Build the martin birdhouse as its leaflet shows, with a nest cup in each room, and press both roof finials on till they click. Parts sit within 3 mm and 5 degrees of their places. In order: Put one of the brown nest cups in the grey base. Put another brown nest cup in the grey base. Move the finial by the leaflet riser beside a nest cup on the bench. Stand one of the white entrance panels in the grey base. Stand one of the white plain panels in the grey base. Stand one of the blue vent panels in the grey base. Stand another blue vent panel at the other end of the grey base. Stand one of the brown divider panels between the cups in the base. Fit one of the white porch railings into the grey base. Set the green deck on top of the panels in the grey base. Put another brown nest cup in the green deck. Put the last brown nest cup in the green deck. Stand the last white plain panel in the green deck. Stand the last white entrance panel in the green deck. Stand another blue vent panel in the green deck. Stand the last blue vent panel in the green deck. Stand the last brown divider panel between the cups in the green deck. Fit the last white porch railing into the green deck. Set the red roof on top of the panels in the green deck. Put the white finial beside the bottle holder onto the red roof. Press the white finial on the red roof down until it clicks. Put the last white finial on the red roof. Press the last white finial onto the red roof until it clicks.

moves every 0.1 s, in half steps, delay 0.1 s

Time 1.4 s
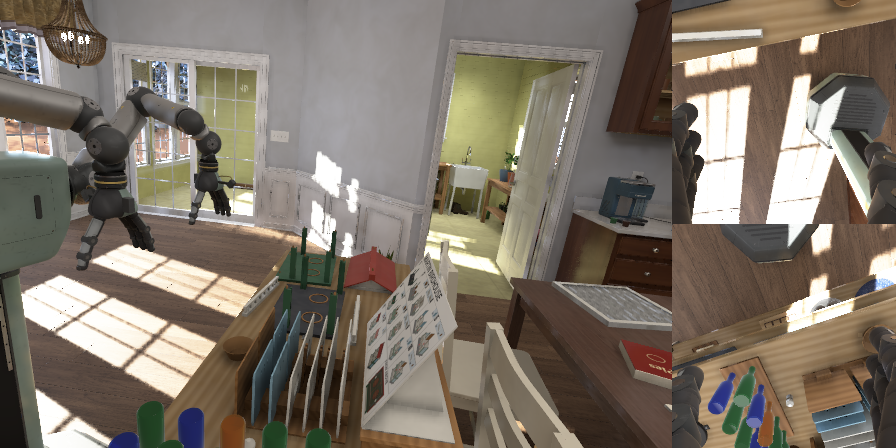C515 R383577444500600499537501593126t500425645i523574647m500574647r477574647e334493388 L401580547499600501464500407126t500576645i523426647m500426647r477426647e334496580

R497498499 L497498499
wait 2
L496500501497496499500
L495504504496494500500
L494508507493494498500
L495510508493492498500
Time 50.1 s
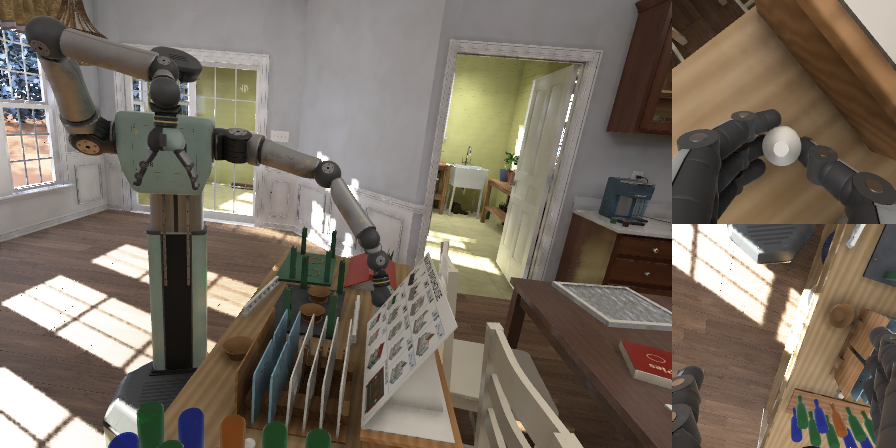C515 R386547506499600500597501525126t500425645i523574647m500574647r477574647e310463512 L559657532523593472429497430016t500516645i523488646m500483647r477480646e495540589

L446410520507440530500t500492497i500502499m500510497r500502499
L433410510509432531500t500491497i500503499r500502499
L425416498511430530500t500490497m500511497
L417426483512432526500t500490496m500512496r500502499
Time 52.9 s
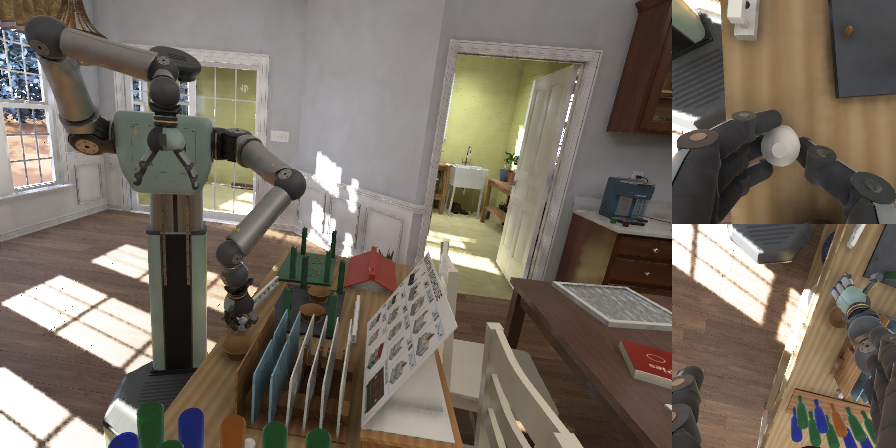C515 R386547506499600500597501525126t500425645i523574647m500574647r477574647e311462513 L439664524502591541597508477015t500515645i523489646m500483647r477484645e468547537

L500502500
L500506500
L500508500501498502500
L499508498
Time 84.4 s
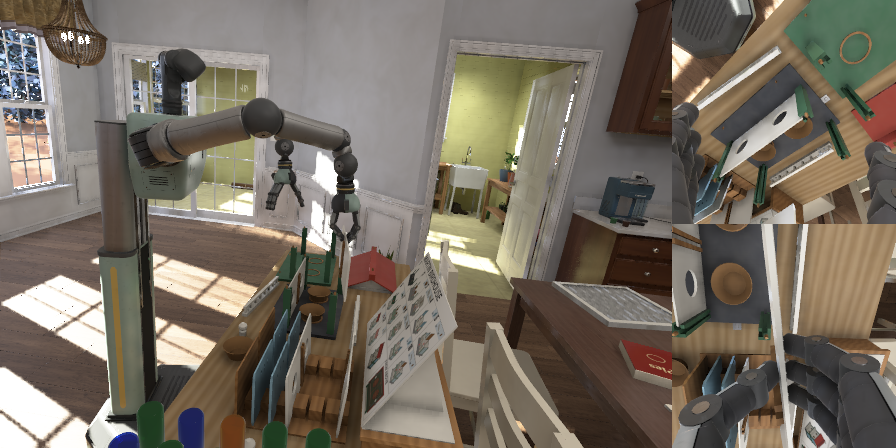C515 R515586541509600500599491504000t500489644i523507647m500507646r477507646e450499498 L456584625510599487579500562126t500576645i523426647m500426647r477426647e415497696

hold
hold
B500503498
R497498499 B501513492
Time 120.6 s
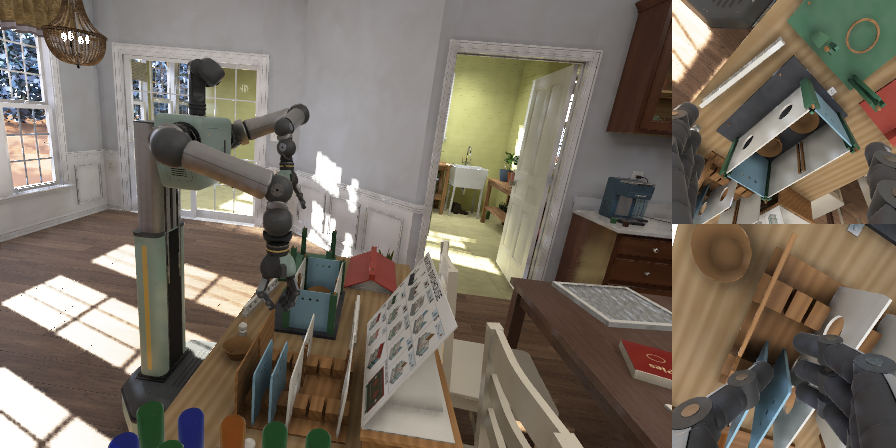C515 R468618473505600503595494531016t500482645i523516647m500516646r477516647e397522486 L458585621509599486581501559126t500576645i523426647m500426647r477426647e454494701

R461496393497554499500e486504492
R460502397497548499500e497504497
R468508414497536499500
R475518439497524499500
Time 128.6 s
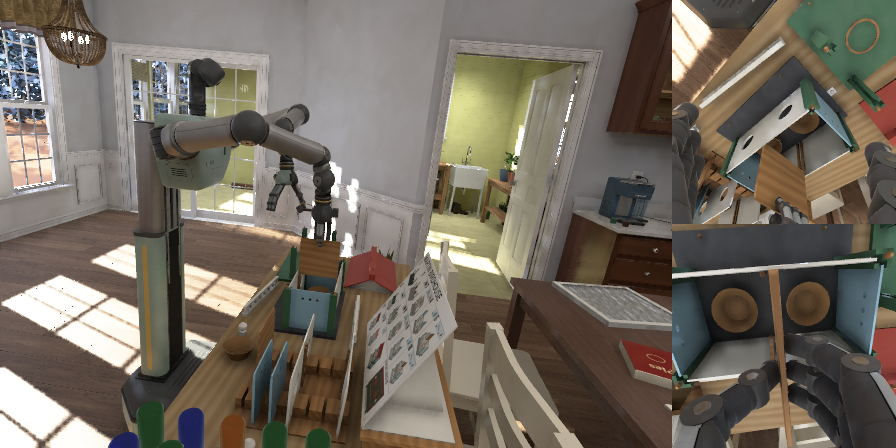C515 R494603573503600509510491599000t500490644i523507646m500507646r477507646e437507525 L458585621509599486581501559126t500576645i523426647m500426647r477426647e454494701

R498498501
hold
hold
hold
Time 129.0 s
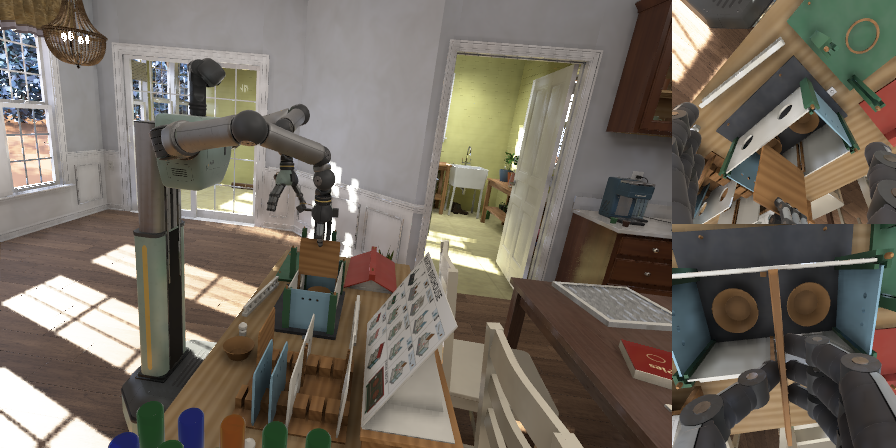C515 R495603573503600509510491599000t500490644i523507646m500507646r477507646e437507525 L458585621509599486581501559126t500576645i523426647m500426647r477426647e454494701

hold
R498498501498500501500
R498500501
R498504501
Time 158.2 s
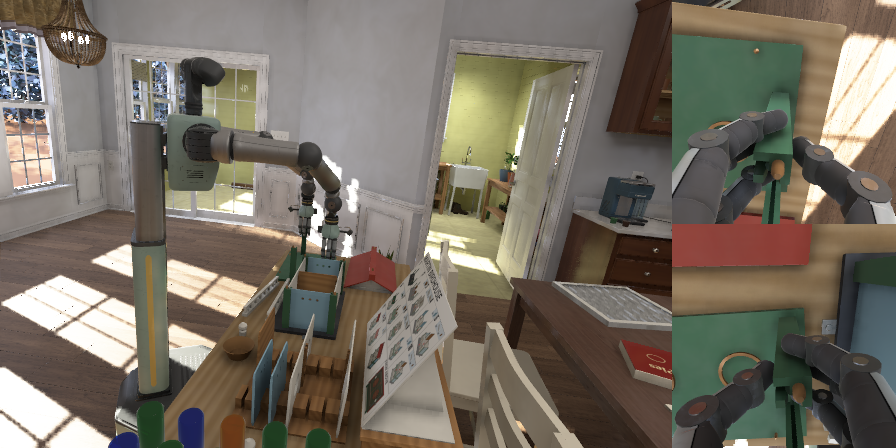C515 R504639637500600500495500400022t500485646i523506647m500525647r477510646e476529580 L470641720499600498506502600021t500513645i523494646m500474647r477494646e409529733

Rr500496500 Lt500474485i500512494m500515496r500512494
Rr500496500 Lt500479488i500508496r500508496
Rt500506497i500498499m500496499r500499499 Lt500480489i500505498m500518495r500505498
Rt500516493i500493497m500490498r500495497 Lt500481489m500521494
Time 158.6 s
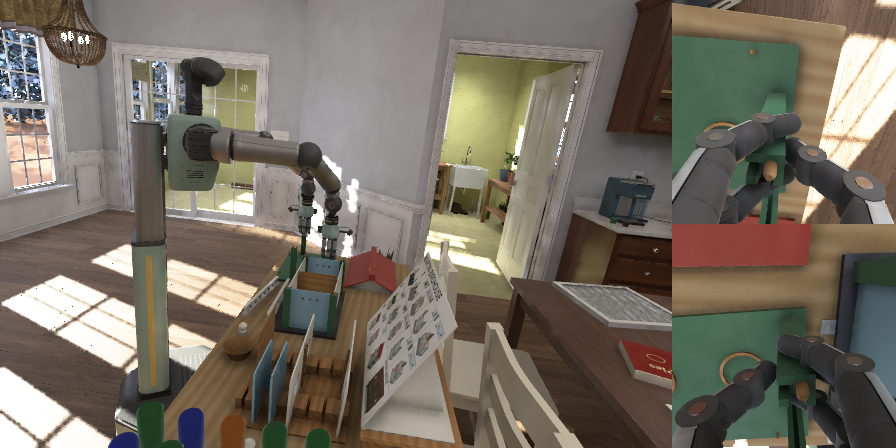C515 R504639637500600500495500400022t500486645i523504646m500527647r477506646e476529580 L470641720499600498506502600018t500507643i523504641m500472647r477504641e408530733

Rt500524487i500488494m500485496r500490495
Rt500523487i500488494m500482495r500490495 Li500501500m500522494r500501500
Rm500480494
Rt500518489m500477493 Lt500482490
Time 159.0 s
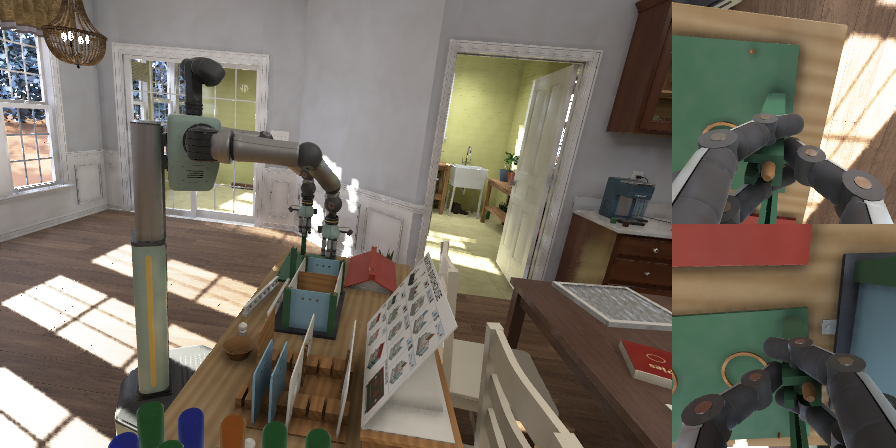C515 R504640637500600500495500400018t500494642i523492641m500529647r477496641e476529580 L470641719499600498506502600017t500506643i523505641m500471647r477505641e409529733

Rt500518490
Rr500499500
Li500501500m500524493r500501500
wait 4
R499484498495500510500 L498486501496500512500
R499468498490500521500 L499470503493500522500
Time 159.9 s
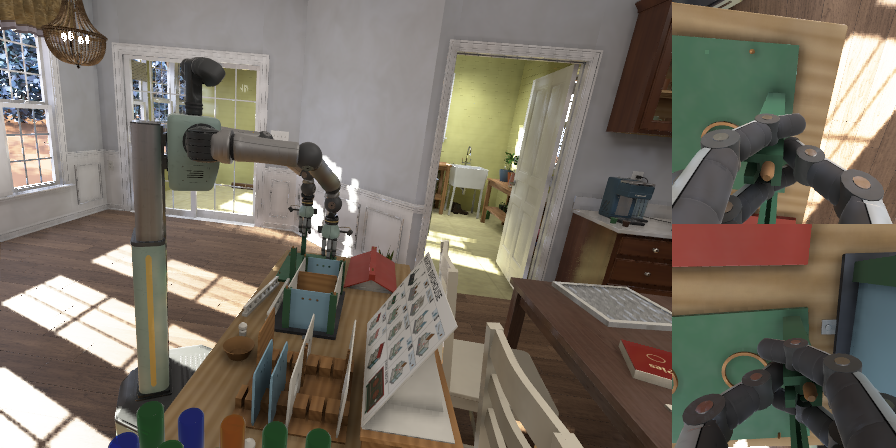C515 R504639637499600499494499400018t500494643i523491640m500529647r477495641e476529582 L470641719498600497506503600017t500505643i523506641m500471647r477506641e410530731

R502444499495500515500 L501444502
R499424498501500502500t500517490m500475492 L497424499i500502499m500527492e503452501
R495400498502500495500 L493398498502500495500e483434517
R494384496505500490500e498428471 L493384498505500490500e473430525
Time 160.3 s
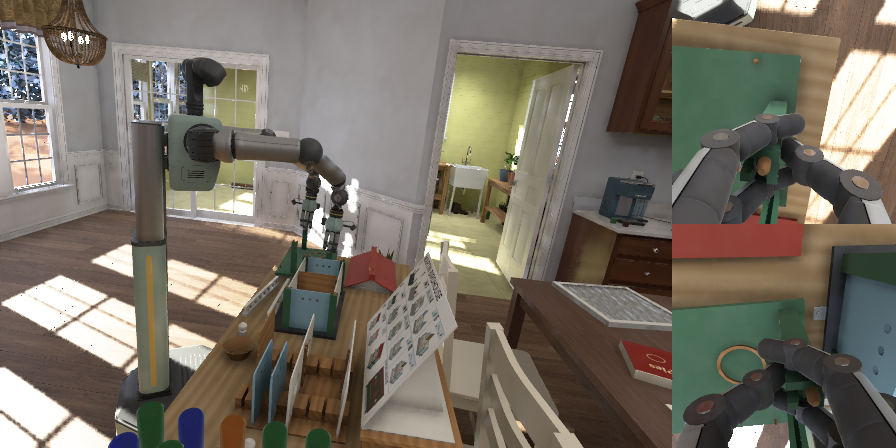C515 R504627637492600496494496400017t500494643i523490640m500529647r477495641e476520581 L471628720491599494506506600017t500505643i523506641m500470647r477506641e410520731

R495382498505500490500 L494384500505498490500e473434519
R497396499504500492500 L496398501504498492500
R499424498502500495500 L498424501502500495500
R502448499 L498448501
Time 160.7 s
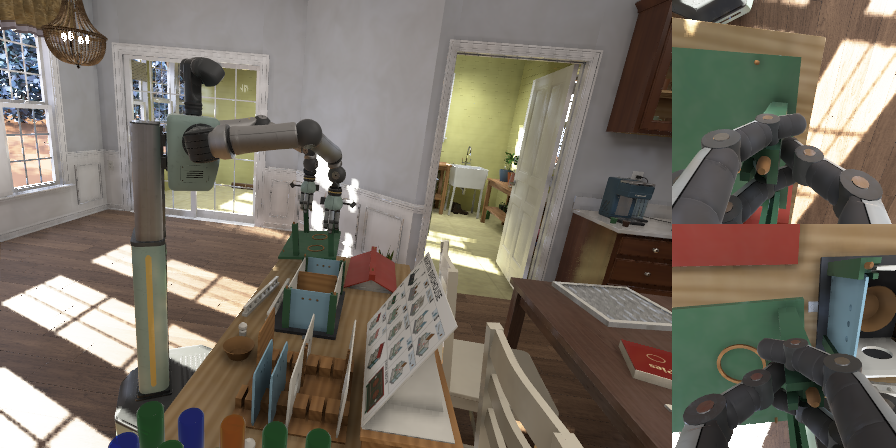C515 R504603637499600499494499400017t500494643i523490640m500529647r477495641e474506574 L470605719499600497506503600017t500504642i523507641m500470647r477506641e403507736

R499474498 L498474501502500499500t500484492m500528491
L498490501
Rt500516491
hold
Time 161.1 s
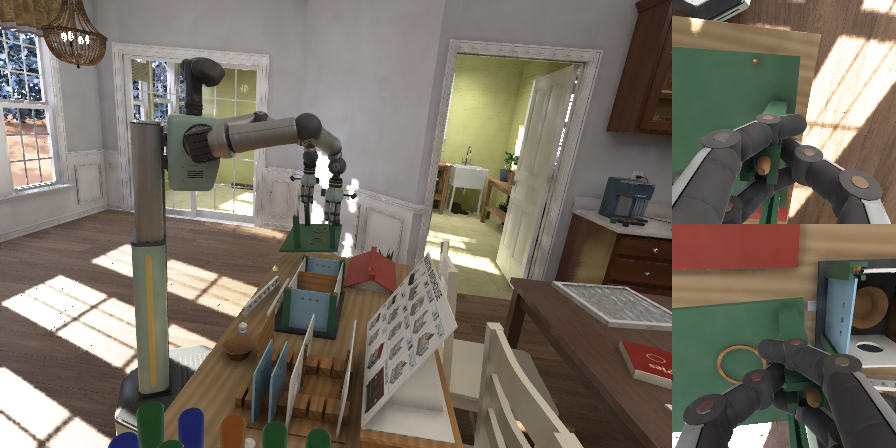C515 R504599637499600500494499400017t500494643i523490640m500529647r477495641e474505574 L471600720500600498506502600017t500504643i523507641m500470647r477506641e402505736

R499496496 L497496499
R499486496e500490504 L497488499e508492493
R497470497e500474504 L497472499e508476493
R497456497e500462504 L496454500e506462493
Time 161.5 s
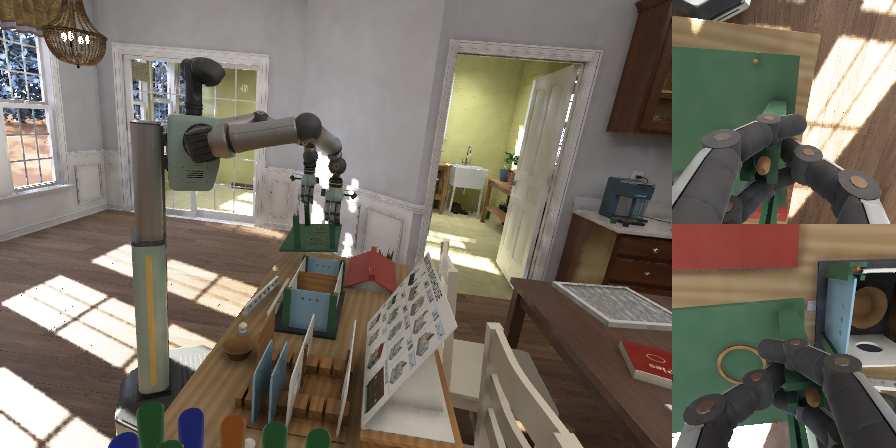C515 R504597637499600500494499400017t500494643i523490640m500529647r477495641e474502574 L471599720500600498506502600017t500504643i523507641m500470647r477506641e402503736

R497448497e500458504 L496446500e506458493
R497448497e500458504 L496448500e508458493
R497454499e500460506 L497454499e508460493
R499466498e501466508 L497466499e511466494
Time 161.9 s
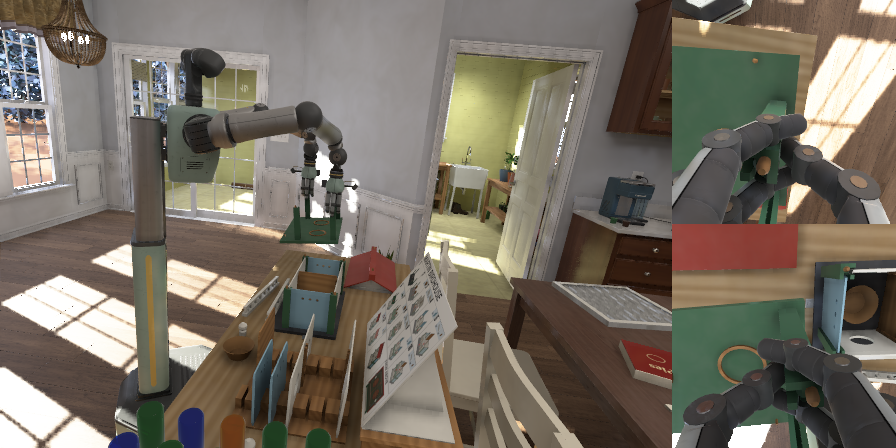C515 R504587637500600500494500400017t500494643i523490640m500529647r477495641e474492574 L470588719500600498506502600017t500504643i523507641m500470647r477506641e402493736

R499482498e503482508 L498482501e511482494
hold
R497498497
Lt500486492i500502499m500529490
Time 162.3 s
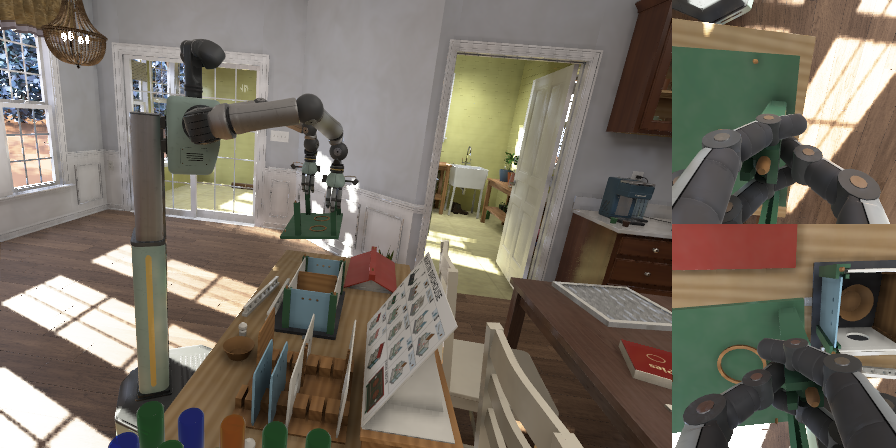C515 R504584637499600499494499400017t500494643i523490640m500529647r477495641e474490574 L471586720500600498506502600017t500504643i523507641m500470647r477506641e402490736

R497492497501500497500
Rt500515492m500474491r500499500
B498495498
B493484492
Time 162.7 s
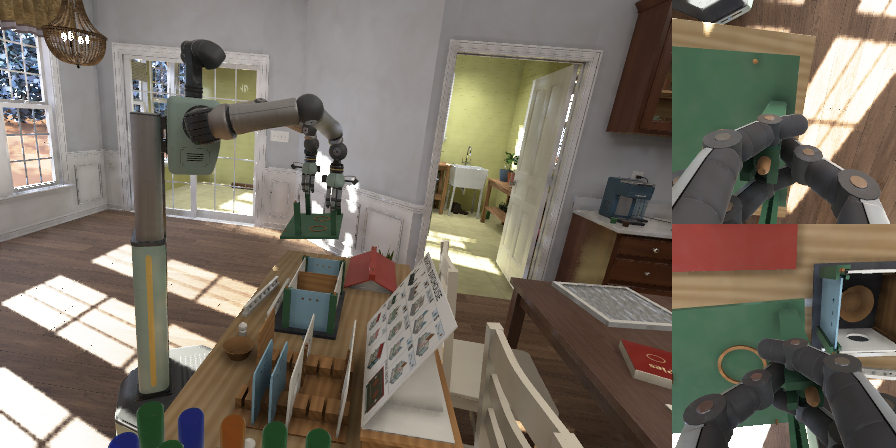C515 R504584637500600500494500400018t500494643i523490640m500529647r477495641e474489572 L471585719500600498506502600017t500504643i523508640m500470647r477506641e402490735

B486471484
L498490484 B481460478
B477451474
B474446472
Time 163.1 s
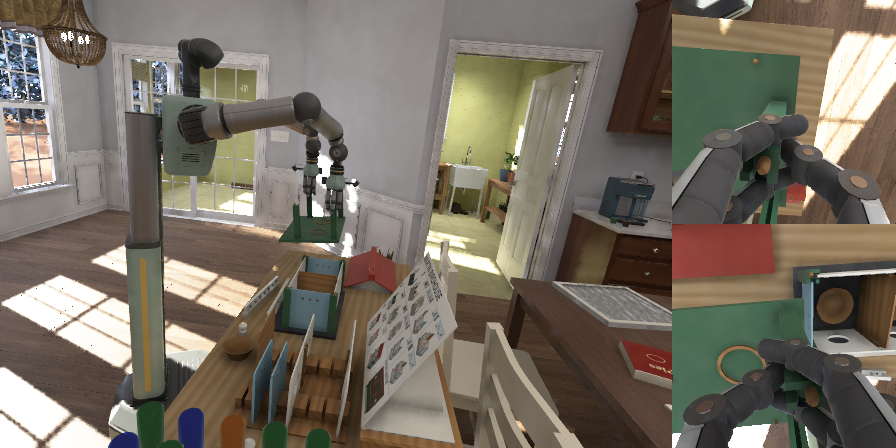C515 R504584615500600499489499401018t500494643i523490640m500529647r477494641e470489546 L475586699500600498511502599017t500504643i523508640m500470647r477506641e409490714

B474447471
B476450473
B479457477
Li500499500 B484467482
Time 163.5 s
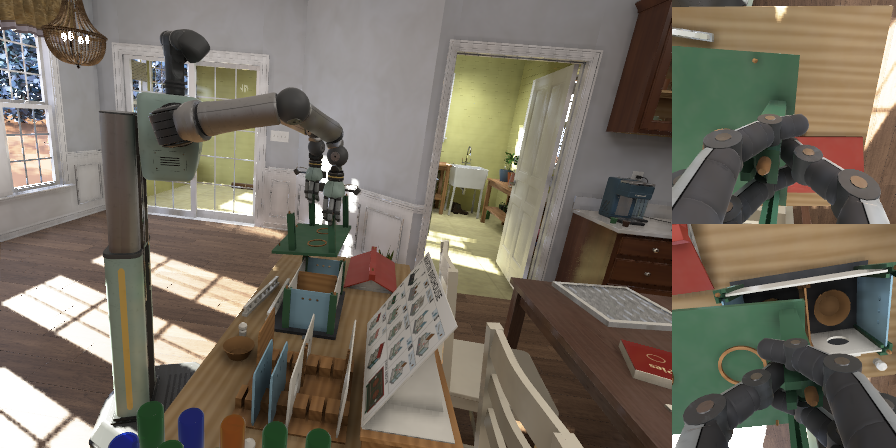C515 R502584574500600500481500402018t500494643i523490640m500529647r477494641e463489513 L480585661500600499520501598017t500504643i523508640m500470647r477506641e415490684

B490479487
B496491494
hold
hold
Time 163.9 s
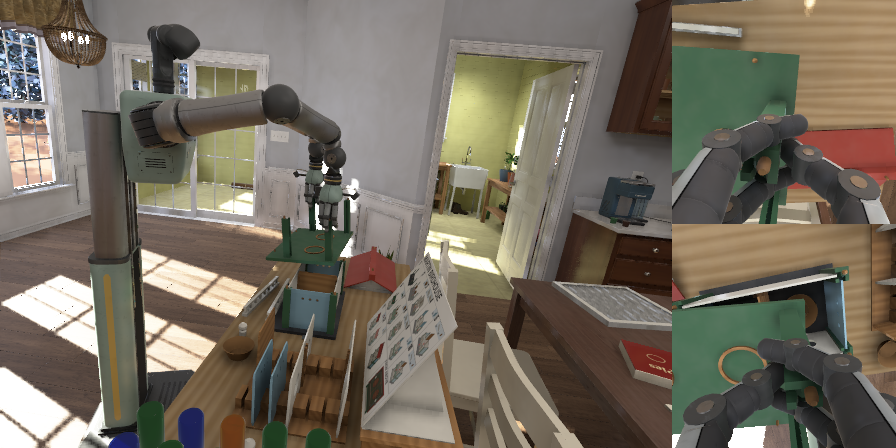C515 R501584561500600500477500403018t500494643i523490640m500529647r477494641e461490505 L482585648499600499523501597017t500504643i523508640m500470647r477506641e417490677

hold
Lt500487493m500530489
hold
hold
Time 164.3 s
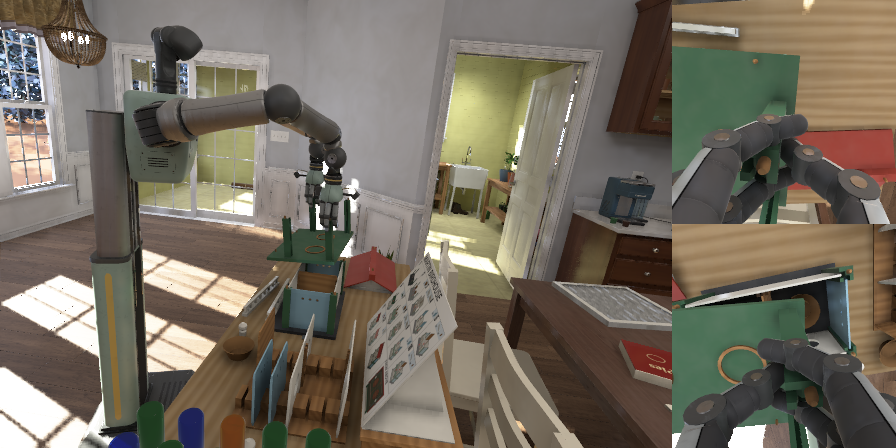C515 R501584563500600500478500403018t500494643i523490640m500529647r477494641e461489505 L482585650499600498523502597017t500504643i523508640m500470647r477506641e417490677

hold
hold
hold
R507494472499498503500 L497496469499498503500
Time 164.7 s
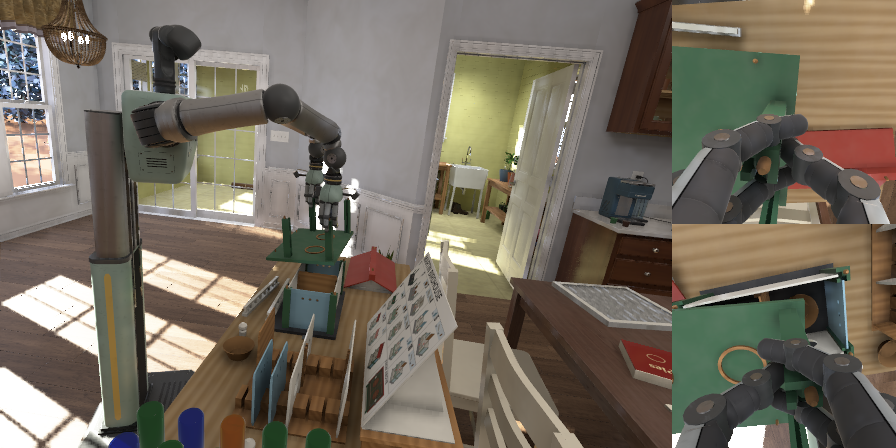C515 R501584562500600500478500403018t500494643i523490640m500529647r477494641e461489505 L482585649499600498523502597017t500504643i523508640m500470647r477506641e417490677

R518494438498494505500 L497496433498494505500
R529498404497488510500 L493500398497488510500e542496434
R533508392497486514500 L488508381497486514500e546500421
R529522400496488512500 L490520391499488513500e541518427
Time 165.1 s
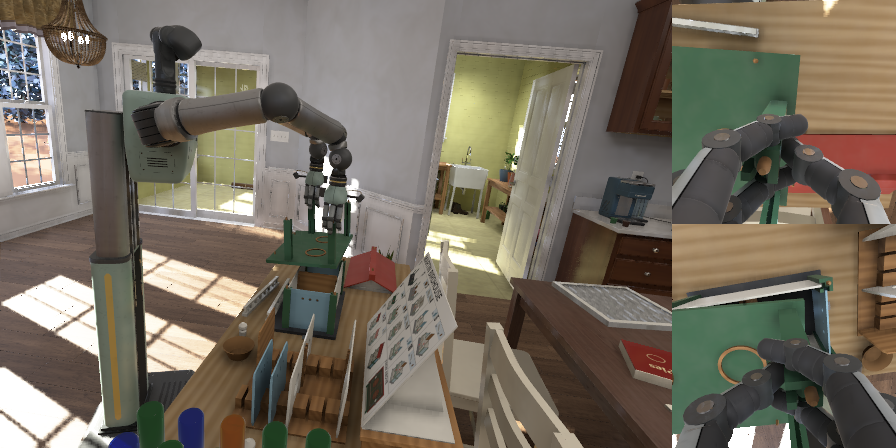C515 R506584549495600498484497401018t500494643i523490640m500529647r477494641e460489499 L481586634494600496517505598017t500505643i523508640m500470647r477506641e424490666

R522536422497490510500 L490536414497488510500e537534438
R511540460498494505500t500515493i500499500m500474490 L492542456498492505500
R503534490 L494538489
R495520504 L493522505498500501500
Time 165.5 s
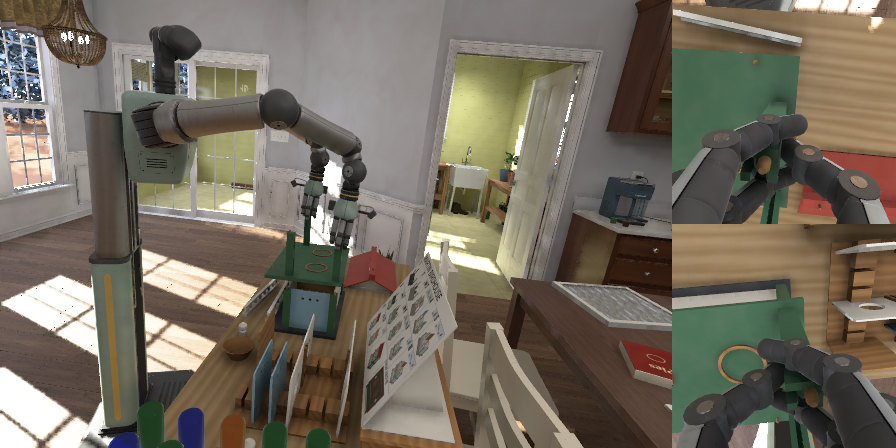C515 R510592534489599496490495401017t500494643i523490640m500529647r477494641e461494498 L480594618489599495510506599017t500505643i523507640m500470647r477506641e429496658

hold
hold
hold
hold
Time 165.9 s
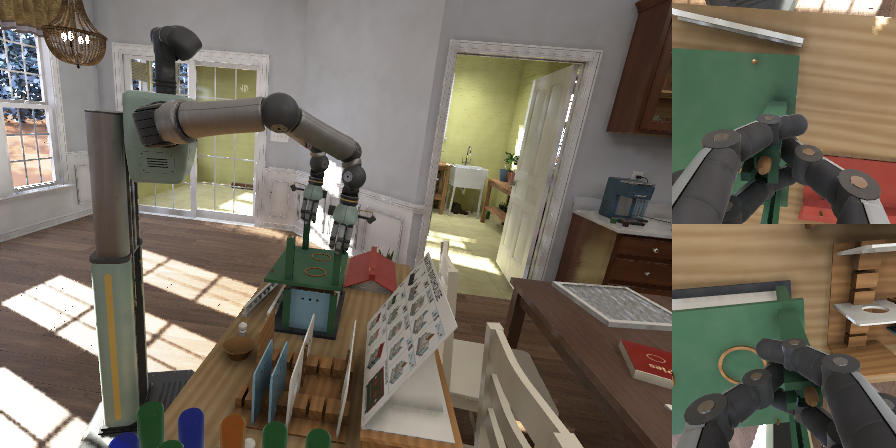C515 R510594535489599496490495401017t500493644i523490640m500529647r477494641e461495498 L480596618488599494510507599017t500505643i523507640m500470647r477506641e429497658

hold
L497498503
Lt500488494m500530488
R496498500
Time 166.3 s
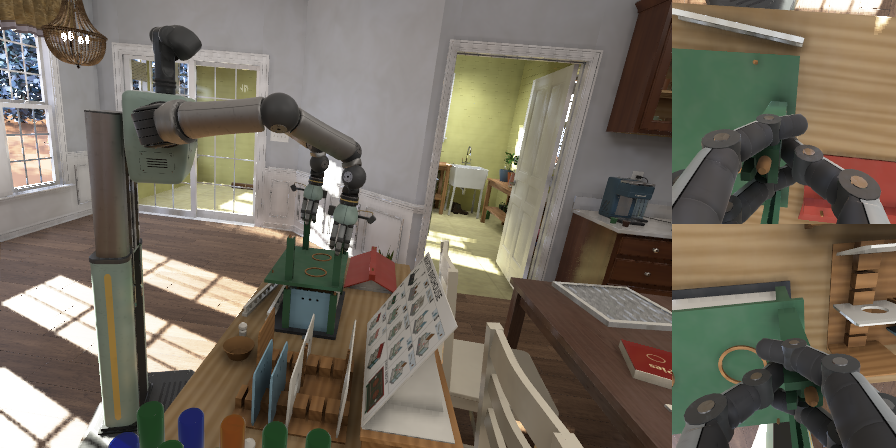C515 R510594535489599496490495401017t500493644i523490640m500529647r477494641e461495498 L480596618488599494510507599017t500505643i523507640m500470647r477506641e429497658

hold
hold
R496496500
R496498500 L497500503
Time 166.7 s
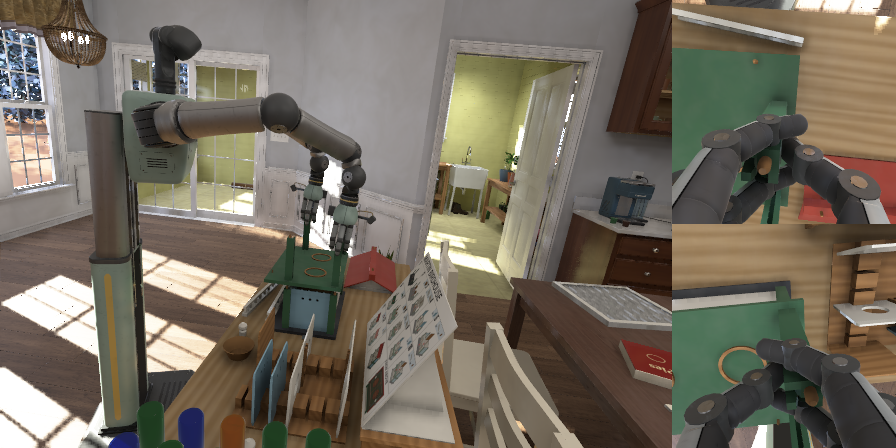C515 R510595535489599496490495401017t500493644i523490640m500529647r477494641e461495498 L480596618488599494510507599017t500505644i523507640m500470647r477506641e429497658

R496502501i500499500m500473490r500499500 L498504505
R496504501 L500506506
R494506502 L500506506500502500500
R494506500 L498508505
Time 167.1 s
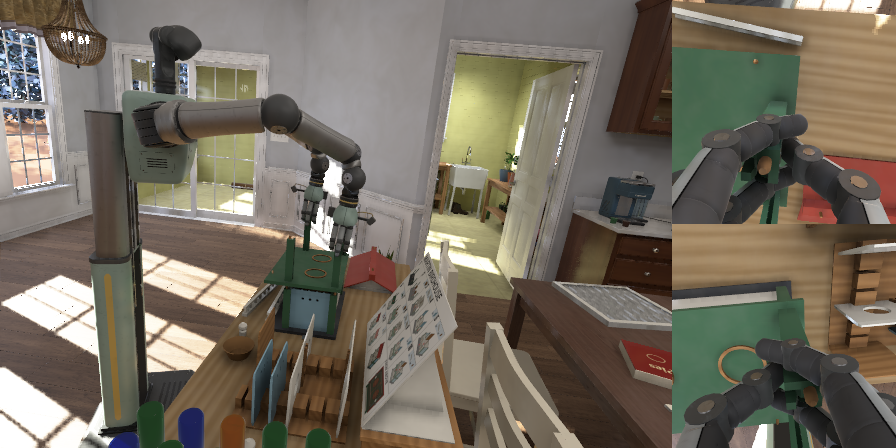C515 R510596535489599496490495401017t500493644i523489640m500529647r477493641e461496498 L481598619488599494510507599017t500505644i523507640m500470647r477506641e429498657

R496508500 L496508501
R496508500 L496508501
R496508500 L496508501
R496506500 L496508501
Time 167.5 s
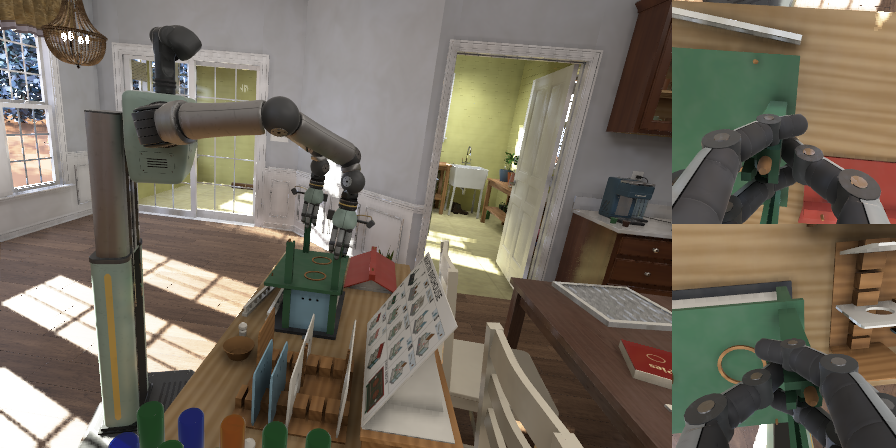C515 R510599535489599496490495401017t500493644i523489640m500529647r477493641e462498498 L481600619488599494511507599017t500505644i523507640m500470647r477506641e429499657

R497508499 L496508501
R496506501 L496506501i500499501
R496502501
L495502504
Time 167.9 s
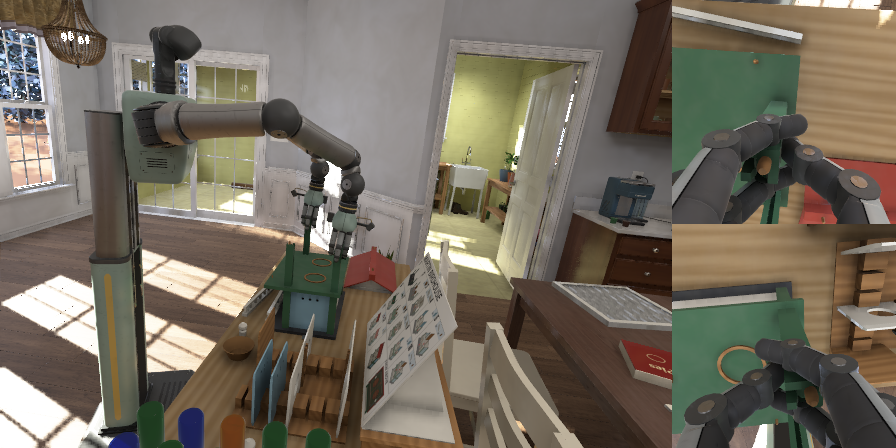C515 R510600535489599496490495401017t500493644i523489640m500529647r477493641e462499499 L481602619489599494511507599017t500505644i523507640m500470647r477506641e430500657

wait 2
Rt500510496m500481495 Lt500492497m500519495
R496498501500502500500t500502499m500495499 L497500503t500498499m500505499
R496496501t500499500m500501500 Lt500501500m500499500
R496496500i500501500r500501500 L496498501i500499500r500499500
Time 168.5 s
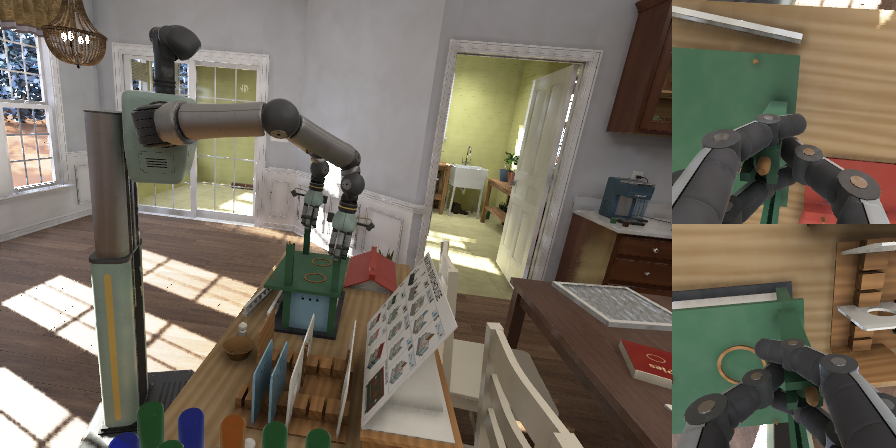C515 R510600535489599496489495401019t500493644i523489640m500530647r477493641e462499499 L481602619488599494511507599019t500505644i523506641m500469647r477506641e430500657

R496494500t500499500i500502500r500502500 L496496501t500501500i500499500r500498500
R496494501m500500499 L496494501t500502500i500498500m500501500
Rt500497500i500505501m500503500r500505501 Lt500504500i500495501m500498500r500495501
Rt500490500i500515504m500507500r500514504 Lt500511500i500484503m500494499r500486503
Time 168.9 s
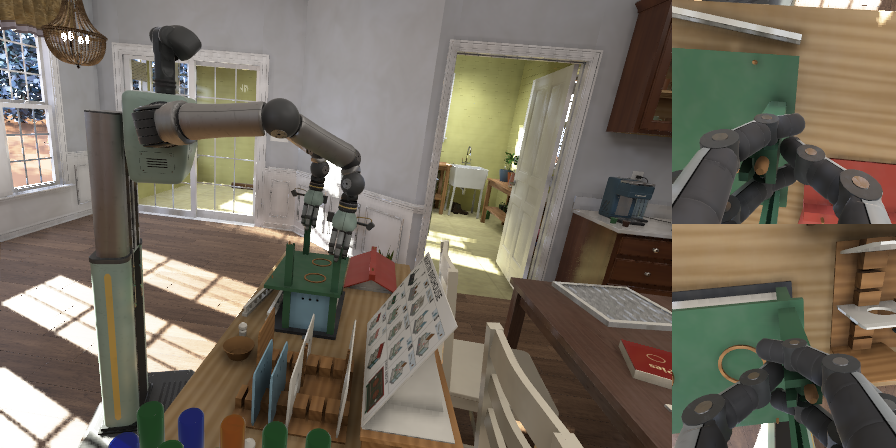C515 R510600535489599496489495401022t500491644i523490640m500531647r477495641e462498498 L481601619488599494511507599022t500507644i523505641m500467647r477505641e430500657

Rt500485500i500524505m500510499r500518504 Lt500515501i500474504m500490499r500482504
Rt500485500i500527505m500510499r500523504 Lt500517501i500478504m500489499r500481504
Rt500486501m500510500r500522503 Lt500516501i500479503m500490500r500480503
Rt500487501i500520502m500510500r500520502 Lt500515500i500484502m500490500r500480502
